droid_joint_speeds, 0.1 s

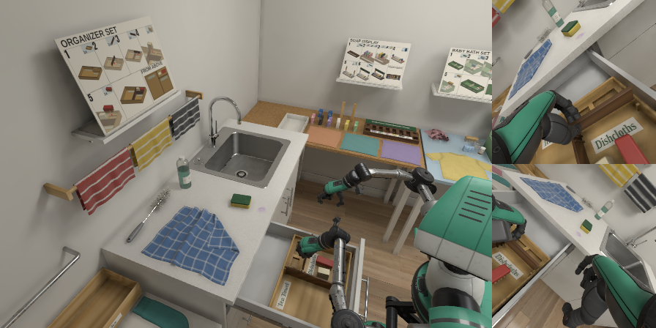R joints 110 80 -77 120 -97 74 -149, 505 -281 226, 0 1 -100, 98 19 0, 39, tips 15 9 116, 15 84 117, 6 43 74, -10 40 66, -22 39 59. L joints 92 16 -79 99 44 -93 79, 542 -54 109, 0 0 -100, -100 -2 0, 3, tips 15 -38 124, 23 -56 125, 7 -56 125, -10 -43 56, -22 -42 51. Torso joints 166. Base. Camera 486 764 1164, 31 -74 -59, -92 -40 1

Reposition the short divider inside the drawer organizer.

[0.00, 0.00, 0.00, 0.00, 0.00, 0.00, 0.00, 0.58, 0.000, 0.000, 0.000, 0.000, 0.000, 0.000, 0.000, 0.000, 0.000, 0.000, 0.000, 0.000, 0.000, 0.000, 0.000, -0.12, 0.17, 0.07, 0.17, -0.03, 0.21, 0.03, 1.00, 0.000, 0.000, 0.000, 0.000, 0.000, 0.000, 0.000, 0.000, 0.000, 0.000, 0.000, 0.000, 0.000, 0.000, 0.000, 0.000, 0.000, 0.000, 0.00]
